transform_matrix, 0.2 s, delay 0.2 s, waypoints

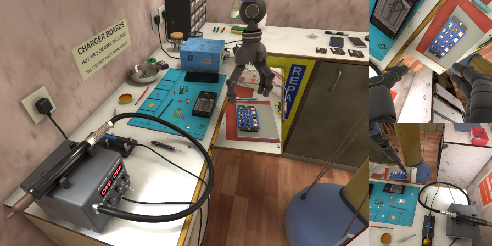R 543 -318 941, 1 24 -97, -99 -11 -4, 105, tips 0 -65 177, 15 62 178, -15 62 178. Base. Camera 943 228 1382, -21 -72 -66, -95 31 -4
matrix: 0.111 -0.994 0.011 0.543 -0.966 -0.105 0.235 -0.318 -0.233 -0.037 -0.972 0.941; gripper: 0.105; thumb: 0.000 -0.065 0.177; index: 0.015 0.062 0.178; middle: -0.015 0.062 0.178
base: 0.000 0.000 0.000

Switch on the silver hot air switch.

matrix: 0.353 -0.906 0.232 0.626 -0.935 -0.353 0.045 -0.278 0.041 -0.232 -0.972 1.003; gripper: 0.112; thumb: 0.000 -0.068 0.177; index: 0.015 0.067 0.178; middle: -0.015 0.067 0.178
